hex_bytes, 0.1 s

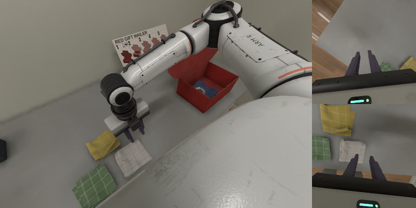R -77 462 225, 6 100 4, 77 -7 64, 39. L -439 440 -53, -6 100 7, 2 -7 100, 28. Base. Head -36 50. Camera 584, 0 77 64, 100 0 0

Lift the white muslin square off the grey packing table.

7EC75283B7F57F980CB73800800800800800800C80800800800800800
